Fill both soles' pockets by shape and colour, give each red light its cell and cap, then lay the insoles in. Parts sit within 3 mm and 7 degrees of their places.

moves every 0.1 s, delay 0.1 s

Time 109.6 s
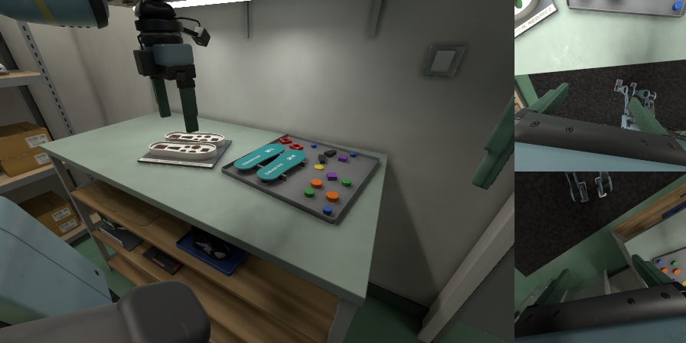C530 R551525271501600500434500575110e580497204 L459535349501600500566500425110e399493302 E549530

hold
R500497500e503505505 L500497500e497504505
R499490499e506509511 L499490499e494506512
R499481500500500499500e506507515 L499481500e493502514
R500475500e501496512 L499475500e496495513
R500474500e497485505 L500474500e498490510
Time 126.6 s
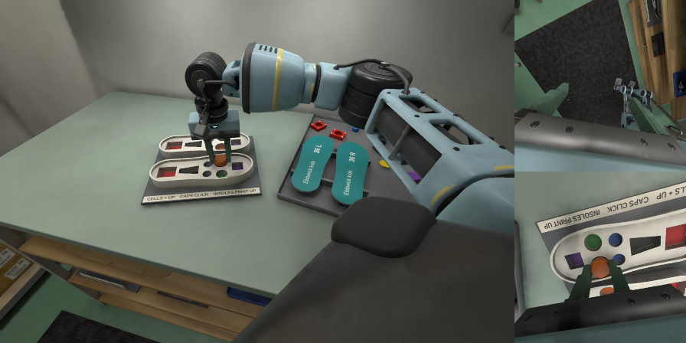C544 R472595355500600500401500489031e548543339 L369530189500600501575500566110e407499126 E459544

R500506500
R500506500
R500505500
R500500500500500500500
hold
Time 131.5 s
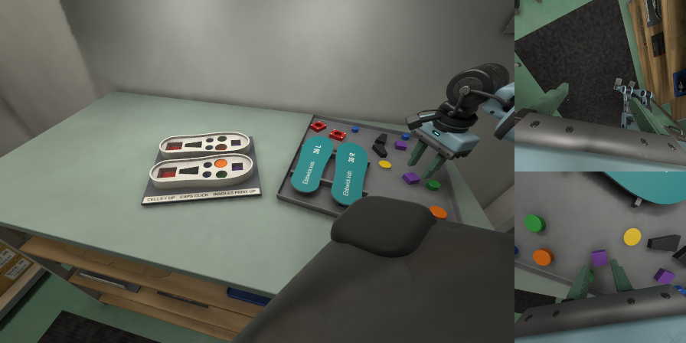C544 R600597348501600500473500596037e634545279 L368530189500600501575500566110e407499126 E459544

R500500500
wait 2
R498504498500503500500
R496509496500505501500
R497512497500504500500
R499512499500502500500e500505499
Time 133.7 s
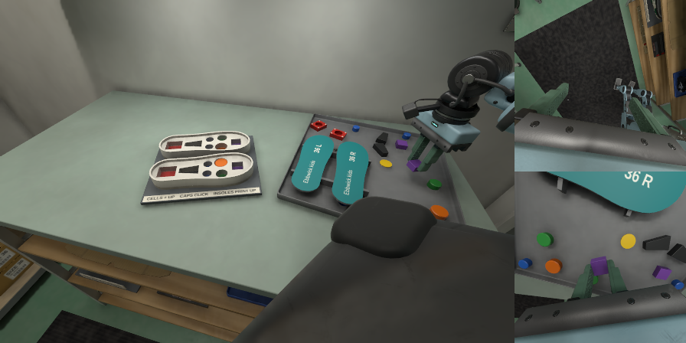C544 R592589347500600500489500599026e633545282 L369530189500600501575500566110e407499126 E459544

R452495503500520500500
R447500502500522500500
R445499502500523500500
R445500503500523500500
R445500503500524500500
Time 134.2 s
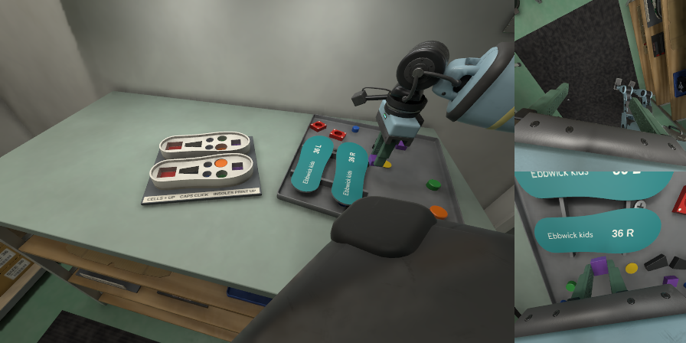C544 R564588349501600500528500596026e624543301 L369530189500600501575500566110e407499126 E459544

R445500502500524500500
R445500502500524500500
R445500503500523500500
R445500503500523500500
R446500503500524500500
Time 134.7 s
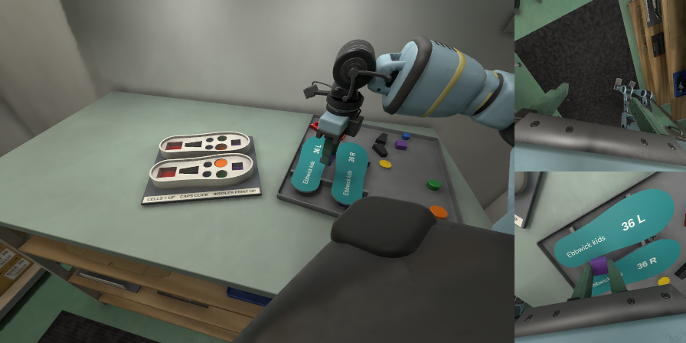C544 R534588350500600500566500575026e606543321 L369530189500600501575500566110e407499126 E459544

R446500503501524500500e456498530
R445500503501524500500e453496527
R445500503500523500500
R446500502500523500500
R448500502501522500500
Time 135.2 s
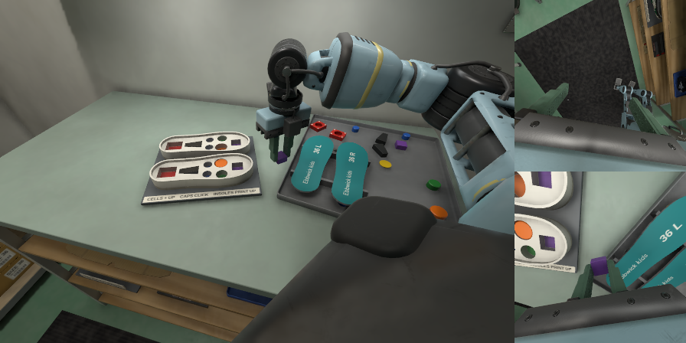C544 R505588351501600499591500540026e580542335 L369530189500600501575500566110e407499126 E459544

R453500503501520500500
R461500502500517500500
R471500502500513500500
R479500501501509501500
R488503501501505501500
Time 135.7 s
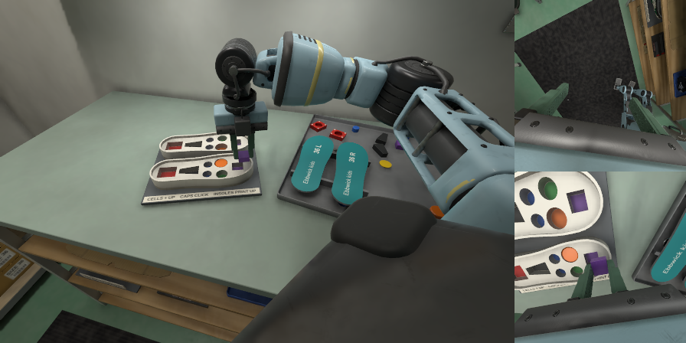C544 R486588351500600500599500513026e562542339 L369530189500600501575500566110e407499126 E459544

R496506500500502500500
R500509500
R500510500e501500500
R500507500
hold
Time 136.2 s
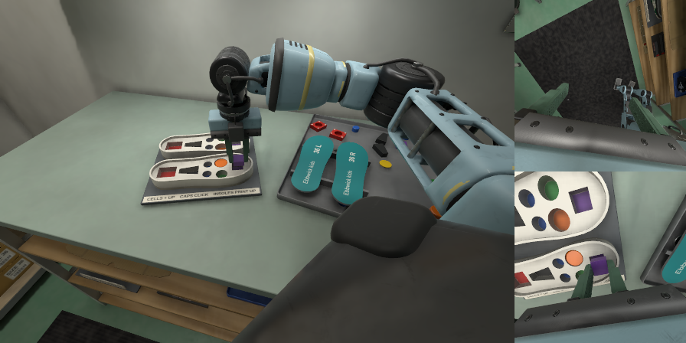C544 R485592351500600500599500511026e561543339 L369530189500600501575500566110e407499126 E459544

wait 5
R500501500
R499502500
R498503500
R497503499
R498504499
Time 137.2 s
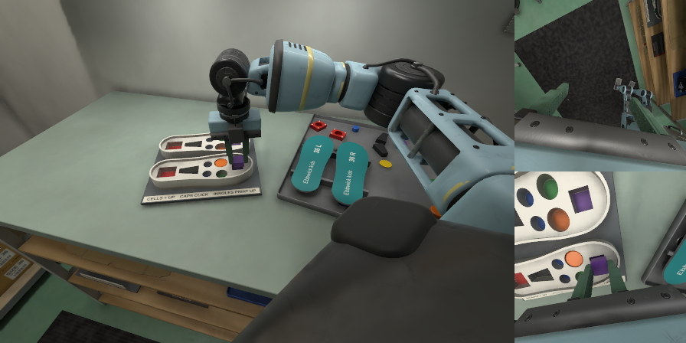C544 R484593351500600500599500511026e560543339 L369530189500600501575500566110e407499126 E459544

R499505500
R500505500
R500505500
R500505500
R500505500
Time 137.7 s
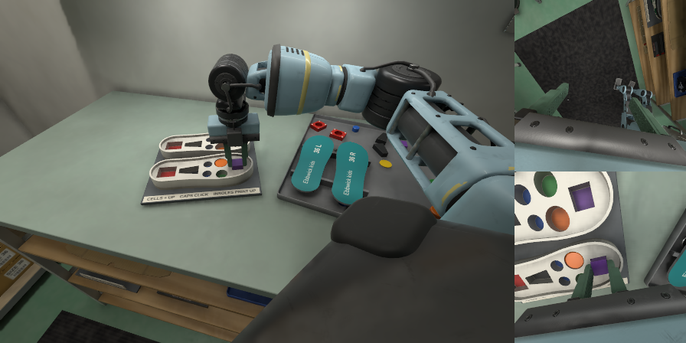C544 R484595351500600500599500511026e560544339 L369530189500600501575500566110e407499126 E459544

R500504500
hold
hold
R500501500500500500510
R500501500500500500506
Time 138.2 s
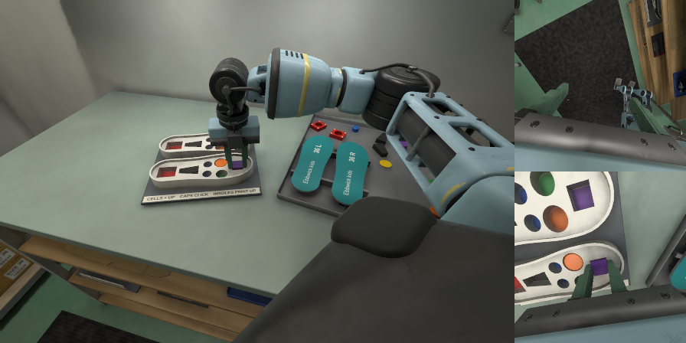C544 R484596351500600500599500511026e560545339 L369530189500600501575500566110e407499126 E459544

hold
hold
R500498500
R500494500
R502488499500500500513
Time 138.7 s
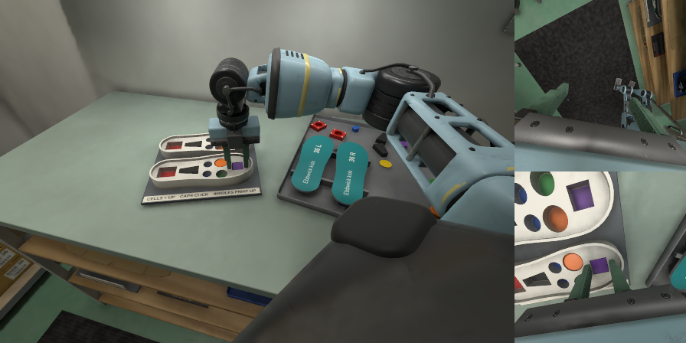C544 R484596351500600500599500511032e560544339 L369530189500600501575500566110e407499126 E459544

R506485498500499500500
R515487496
R524493494500498500500
R534497491500497500500
R543499488499496500500
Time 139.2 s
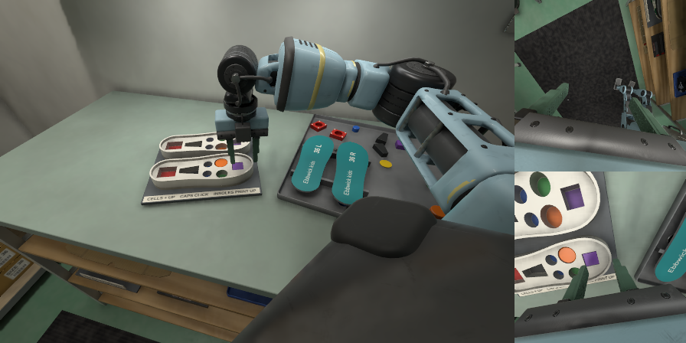C544 R491590349500600500599500514045e570543338 L369530189500600501575499566110e407499126 E459544

R548500486499496500500
R550500485500496500500
R550500485500495500500
R551500485499495500500
R551500485499496500500
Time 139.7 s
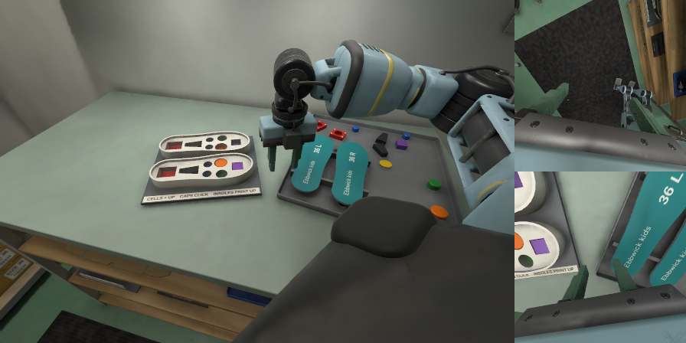C544 R518590342499600500598500522045e597543328 L369530189500600501575499566110e407499126 E459544

R550500486500496500500
R550500486500496499500
R550500485499496499500
R550500485499495500500e539500456
R550500486500495500500e537503451
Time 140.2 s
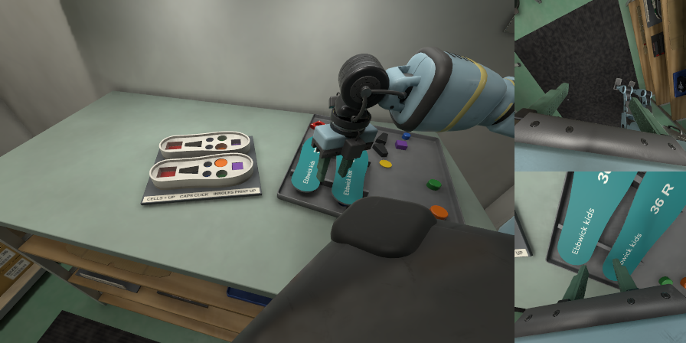C544 R545590334500600500596500529045e620543307 L369530189500600501575499566110e407499126 E459544

R550500486500496500500e533504448
R550500486500496500500e528503446
R550500486500496500500e523504445
R550500485500495500500e518503444
R549500486500495500500e513502446
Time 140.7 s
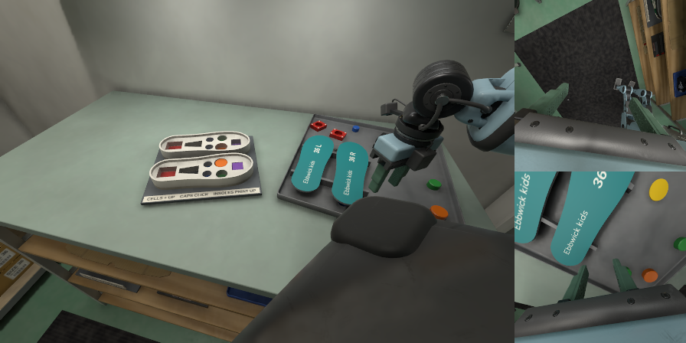C544 R572590327499600500593500537045e635545277 L369530189500600501575499566110e407499126 E459544

R547500487500496500500e509503449
R542500488500497500500e504504458
R536501490500497499500e502504466
R528504492500497499500
R520510495
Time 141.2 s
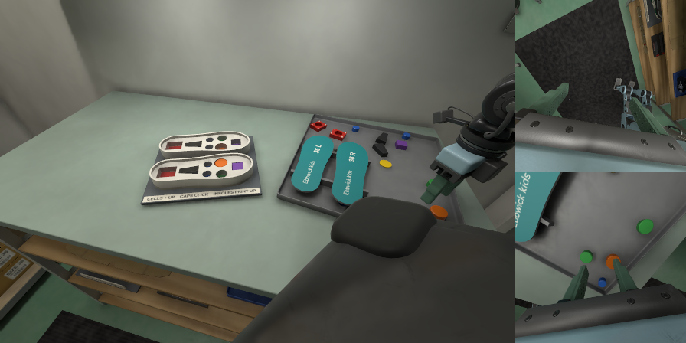C544 R595590321500600500590500544045e637547255 L369530189500600501575500566110e407499126 E459544

R512514497500499500500
R506514498
R502510500
R500504500
hold
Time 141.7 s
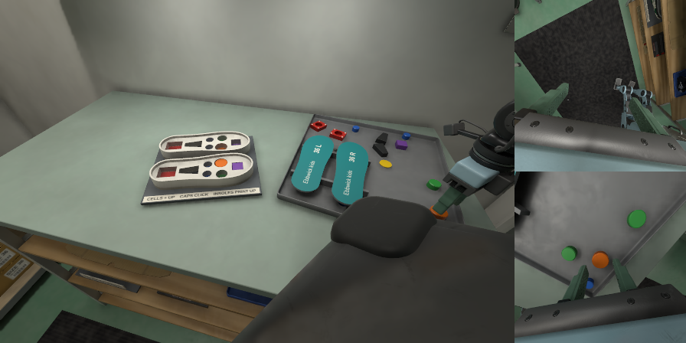C544 R600596319500600500589500545045e637547252 L369530189500600501575500566110e407499126 E459544

hold
hold
hold
R499506501
R499511501e500504501
R500512500e499506501
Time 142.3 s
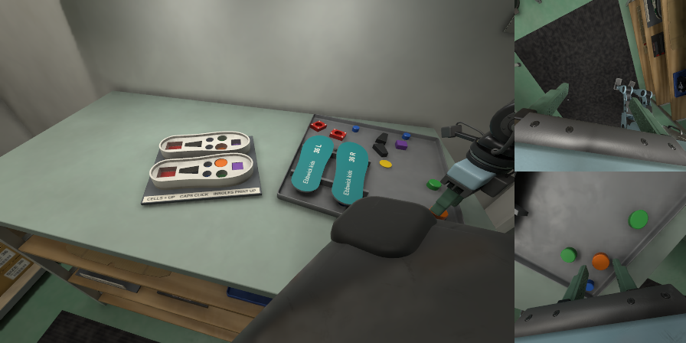C544 R599599320500600500589500545045e637548252 L369530189500600501575500566110e407499126 E459544

R500511500
R500508500
R500504500
R500502500
hold
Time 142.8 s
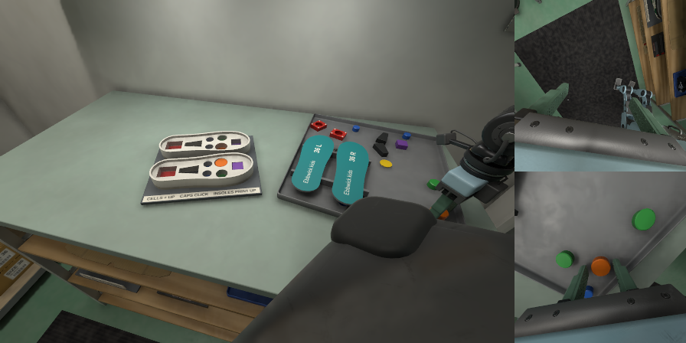C544 R599602320500600500589500545045e637549252 L369529189500600501575500566110e407499126 E459544

hold
R500500500500500500482
hold
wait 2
R500499500
R500494500
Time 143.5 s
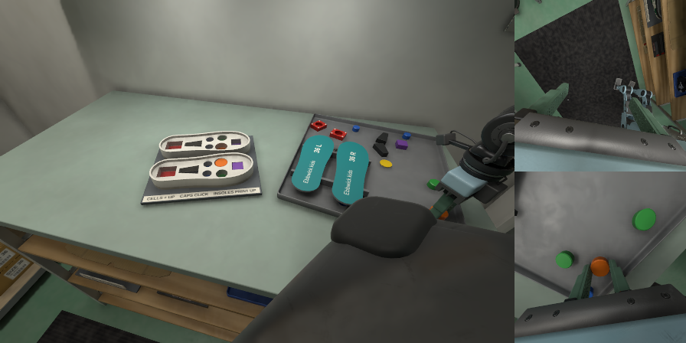C544 R599602320500600500589500545032e637548252 L369529189500600501575500566110e407499126 E459544

R500487500500500500495
R497479501
R493474503e500497511
R485474506499501500500e501498519
R475478511499502500500e500495531
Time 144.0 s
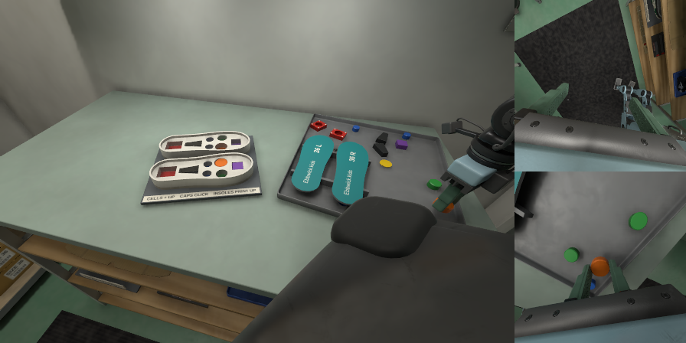C544 R597593320500600500590500544032e637547256 L369530189500600501575500566110e407499126 E459544

R464488516499503500500e498494542
R455496519500504500500e493494552
R451499520500504499500e489495557
R450500521500504500500e484496558
R449500522500504500500e480498558
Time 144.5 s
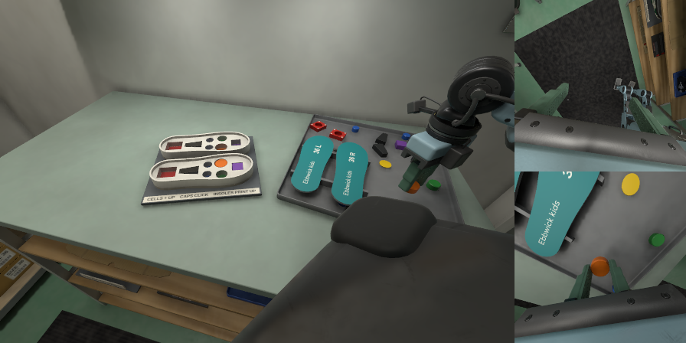C544 R575588329501600499592500539032e633544283 L369530189500600501575500566110e407499126 E459544

R449500522501504500500
R449500522501504500500
R449500521500504500500
R449500521500504500500
R449500521500504500500
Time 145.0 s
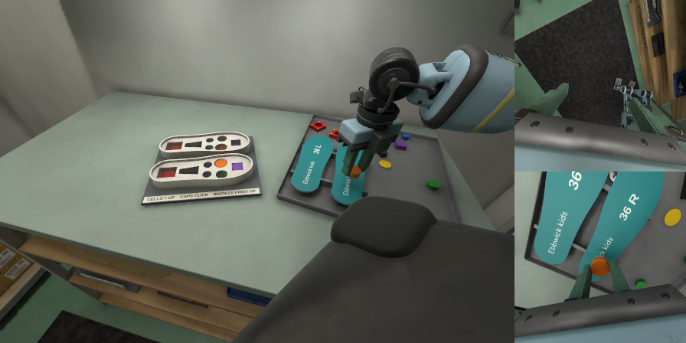C544 R547588341501600500595500532032e615543312 L369530189500600501575500566110e407499126 E459544

R449500522501504500500
R449500522501504501500
R449500522501504501500
R450500521500504500500e451499528
R449500521500504500500e450497524
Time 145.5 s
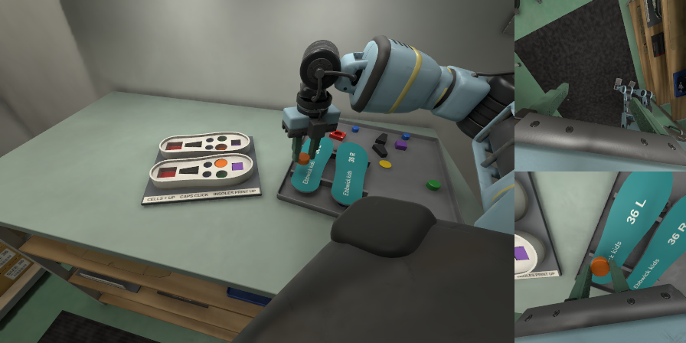C544 R520588352500600500597500524032e590543331 L369530189500600501575500566110e407499126 E459544

R449499522501504500500
R449499522501503500500
R449500522501503500500
R450500521501504501500
R452500521501504501500
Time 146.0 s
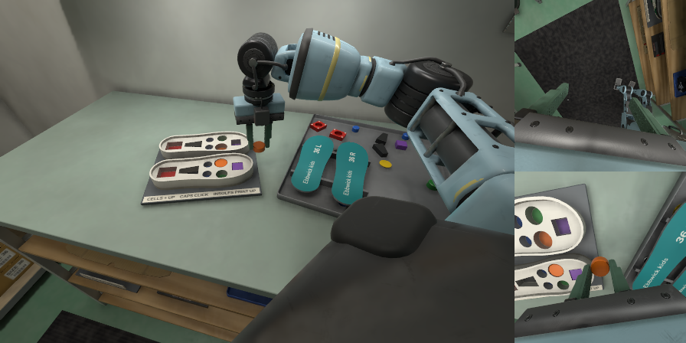C544 R492588363501600499598499517032e562543339 L369530189500600501575500566110e407499126 E459544

R457500519501503501500
R463500516501503500500
R473500513
R481500509500501500500
R490503505500501501500
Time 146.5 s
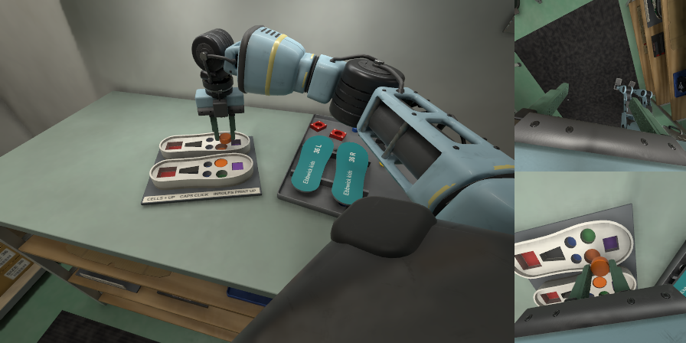C544 R472588371501600500599499512032e541542338 L369530189500600501575500566110e407499126 E459544

R496506502
R500509501
R500510501
R500507500
hold
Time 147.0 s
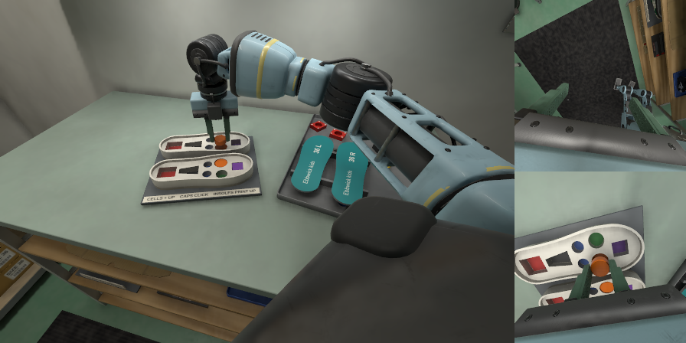C544 R470592372500600500599500511032e540544338 L369530189500600501575500566110e407499126 E459544

hold
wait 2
R500501500
R500502500
R501503500
R501503500
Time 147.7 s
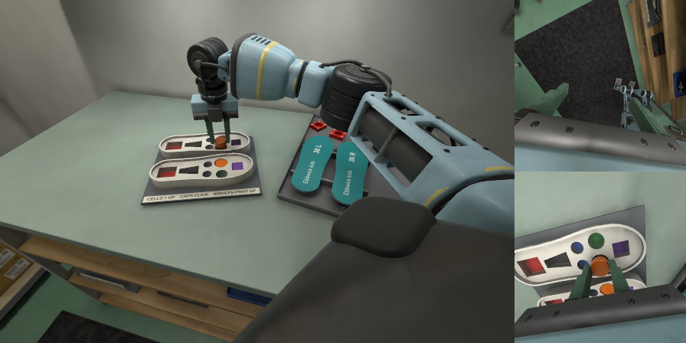C544 R470593372500600500599500511032e540544338 L369530189500600501575500566110e407499126 E459544

R500504499
R500504499
R500505500
R500505500
R500505500
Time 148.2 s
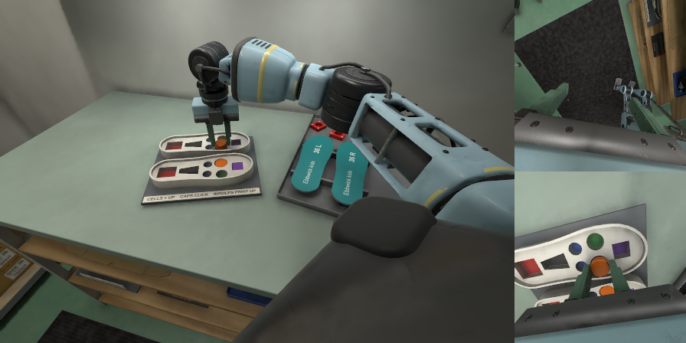C544 R470595372500600500599500511032e540545338 L369530189500600501575500566110e407499126 E459544

R500505500
R500504500
R500502500
hold
hold
R500500500500500500510
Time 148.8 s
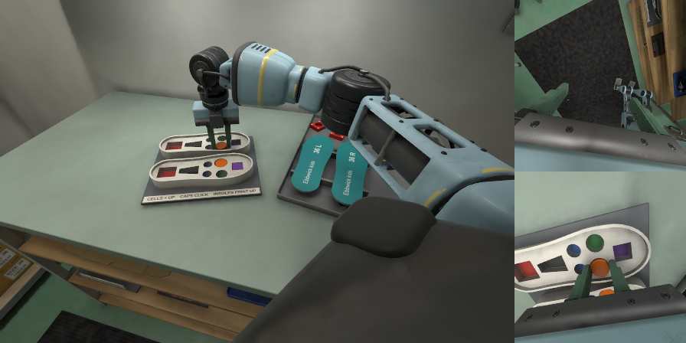C544 R470597372500600500599500511032e540546338 L369530189500600501575500566110e407499126 E459544

R500500500500500500506
hold
hold
R500497500
R500492500
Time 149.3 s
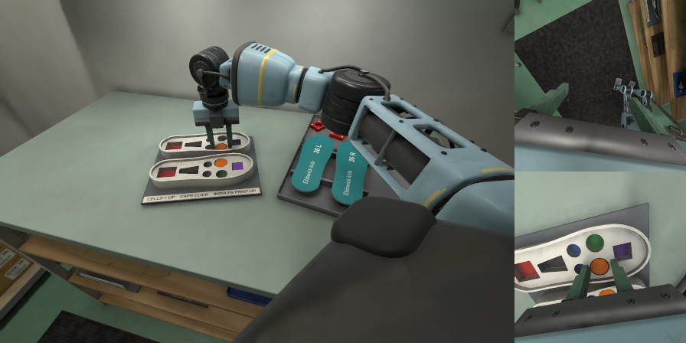C544 R470597372500600500599500511038e540546338 L369530189500600501575500566110e407499126 E459544

R502487500
R507485500500501500500
R517488501500502500500e515491503
R528494503500503500500
R540499503500503500500
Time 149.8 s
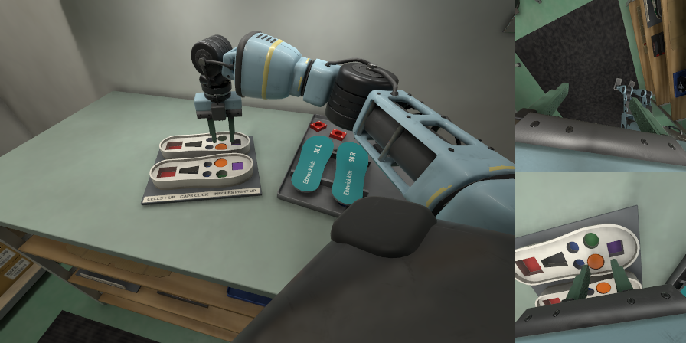C544 R475590372500600500600500510038e547543339 L369530189500600501575499566110e407499126 E459544

R549500503500504500500
R553500504500505500500
R554500504499505500500
R554500504499505499500
R554500504500505499500
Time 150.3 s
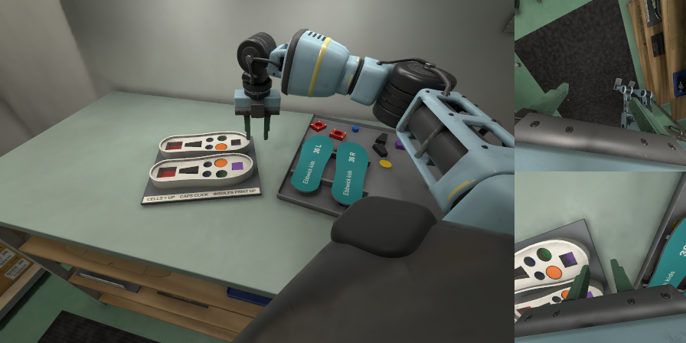C544 R502590375500600500600500501038e573544337 L369530189500600501575499566110e407499126 E459544

R554500504500505500500
R555500504500505500500
R554500504500505500500
R554500504499505500500
R554500504499505500500
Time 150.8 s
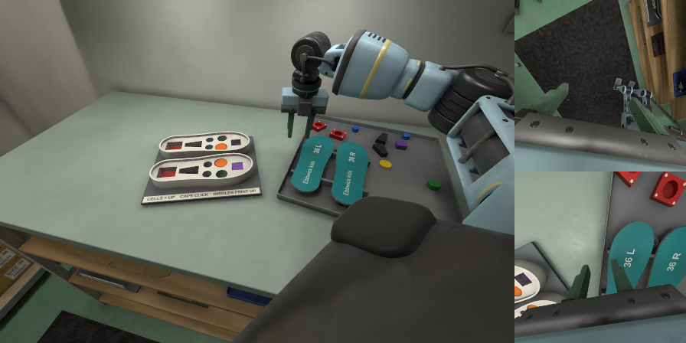C544 R531590377500600501600500492038e595544329 L369530189500600501575499566110e407499126 E459544

R554500504500505500500
R554500504500505500500
R554500504500505500500
R554500505500505499500
R554500505500505499500
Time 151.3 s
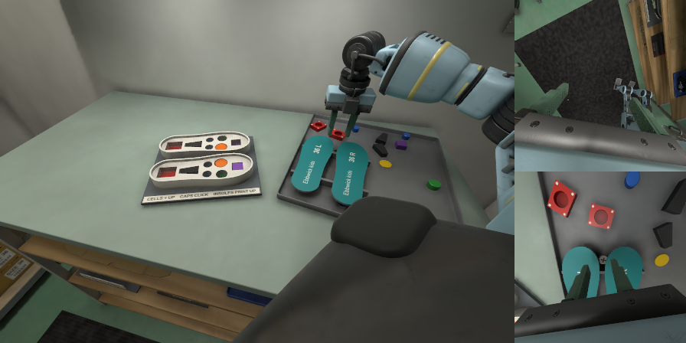C544 R561590380499600500598501483038e610543318 L369530189500600501575499566110e407499126 E459544

R555500504500505500500
R555500504500505500500
R554500504500505500500e514501485
R552500504500505500500e511502488
R547500504500505500500e509502491
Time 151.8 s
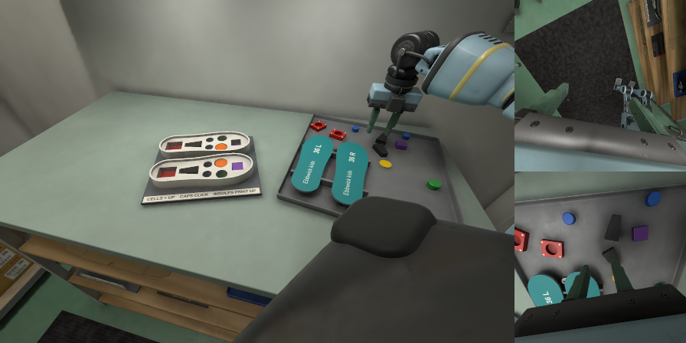C544 R590590382500600500596500473038e618542309 L369529189500600501575499566110e407499126 E459544

R540500504501504499500
R532504503500503499500
R524510502
R514513501500501500500
R506514500
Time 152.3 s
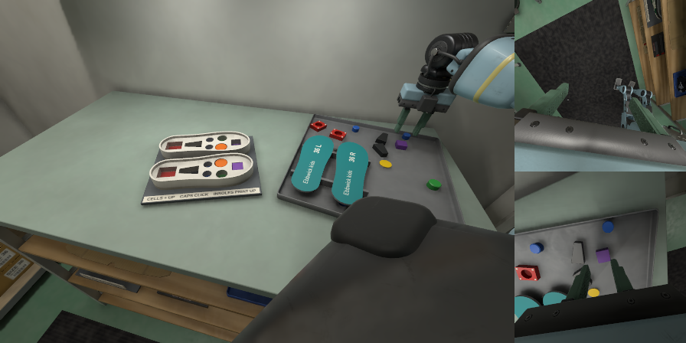C544 R608593384500600499595500468038e620543307 L369530189500600501575500566110e407499126 E459544

R501510500
R500505500
hold
hold
hold
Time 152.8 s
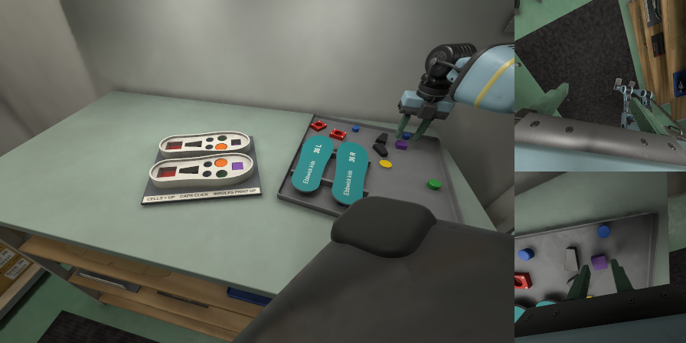C544 R609596384500600500595500468038e620543307 L369530189500600501575500566110e407499126 E459544

hold
R498505500
R497510500
R498512501500499500500
R499510500
R499507500
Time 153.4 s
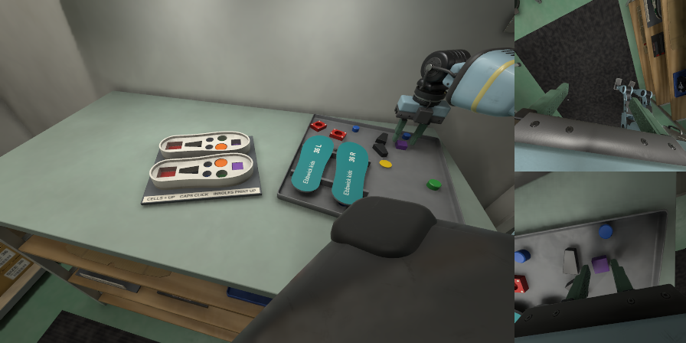C544 R608601384500600500595500469038e620543307 L369530189500600501575500566110e407499126 E459544

R500504500
hold
R500501500
R500501500500500500484
hold
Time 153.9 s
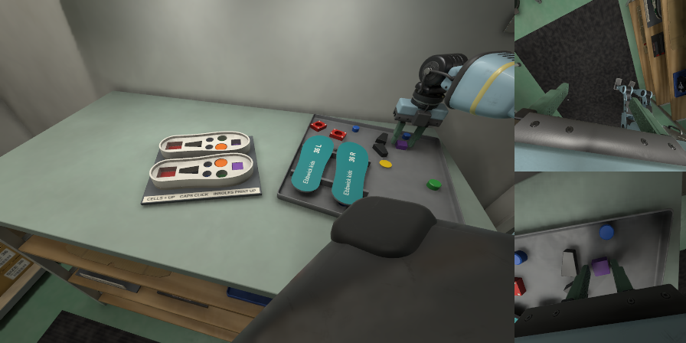C544 R608602384500600500595500469035e620543307 L369530189500600501575500566110e407499126 E459544

hold
hold
R500499500
R500493500500500500494
R499486500
R497479500
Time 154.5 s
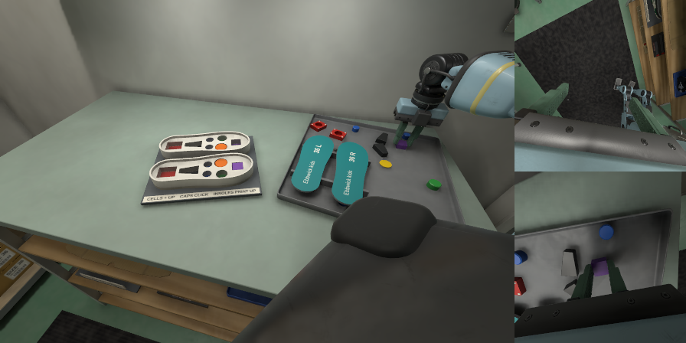C544 R608600384500600500595500469026e620543307 L369530189500600501575500566110e407499126 E459544

R493474500
R483475500500498500500
R472479499500497500500
R460488498500496500500
R452496498500495500500
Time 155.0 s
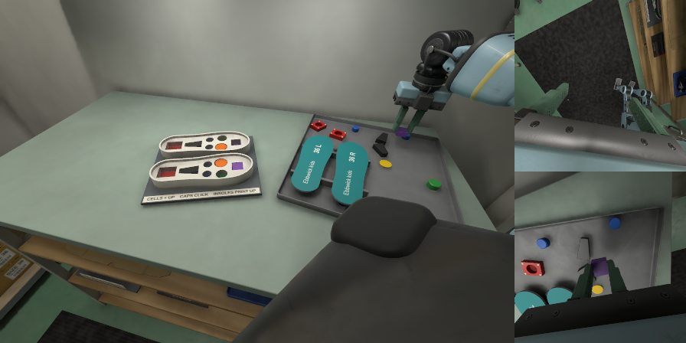C544 R599588383500600500596500471026e618542309 L369530189500600501575500566110e407499126 E459544

R447500498500495500500
R445500498500495500500
R444500498499494500500
R444500497499494500500
R444500498500495500500
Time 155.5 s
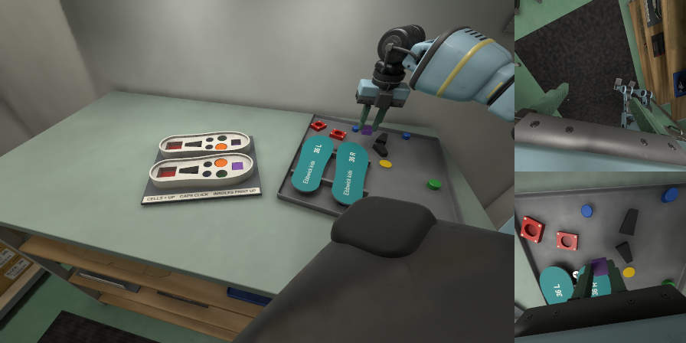C544 R570588382500600500598500481026e610543318 L369530189500600501575500566110e407499126 E459544

R445500498500495500500e476500520
R445500498500494501500e474498521
R445500498500494501500e471498520
R445500498500495500500
R444500498500495500500
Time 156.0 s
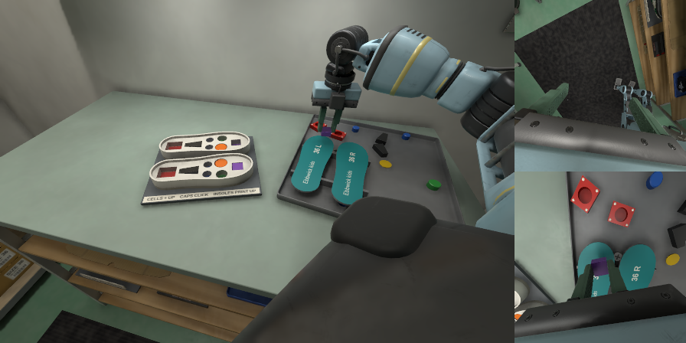C544 R540588381500600500600500491026e594543329 L369530189500600501575500566110e407499126 E459544

R444501498500495500500
R445500498500494500500
R445500498500494500500
R445500498501495501500
R445500498501495501500e455496510
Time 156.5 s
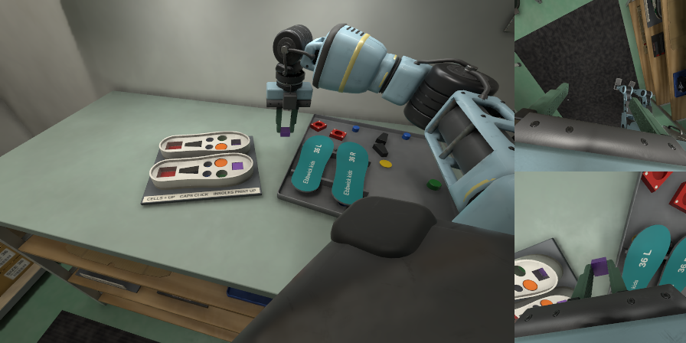C544 R510588379500600499600500501026e572543337 L369530189500600501575500566110e407499126 E459544

R447500499500495500500
R453499499500495500500
R460500498501496500500
R470500499501497501500
R479500499500498500500
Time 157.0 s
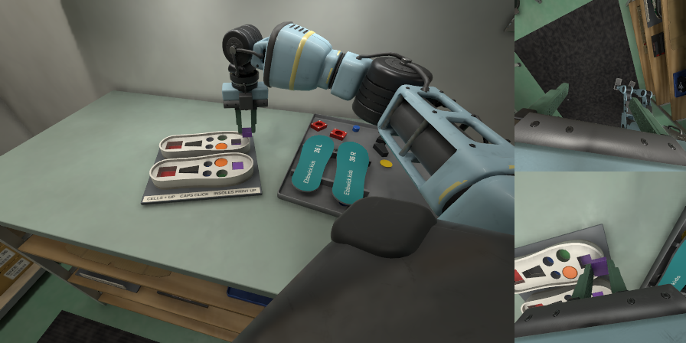C544 R485588378500600500600500510026e551542339 L369529189500600501575500566110e407499126 E459544

R489503500500499500500
R495506500
R499509500
R500510500
hold
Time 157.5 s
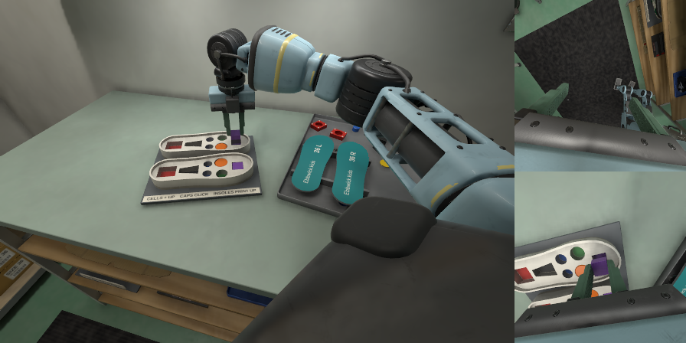C544 R480590378500600500599500511026e547543339 L369529189500600501575500566110e407499126 E459544

R501502500
hold
hold
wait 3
R500501500
R500502500
